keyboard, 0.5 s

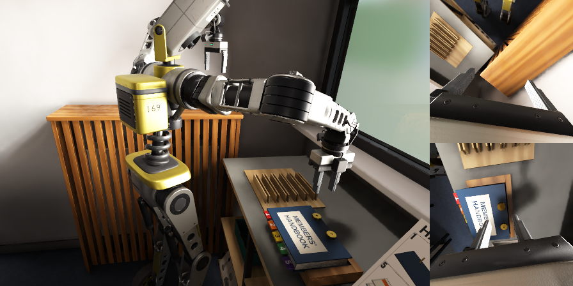R 345 398 620, 0 100 0, 97 0 25, 45. L 5 123 1194, 0 100 0, -64 0 76, 110. Base. Camera 590, 1 39 92, 100 -4 0

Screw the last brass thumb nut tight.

esc
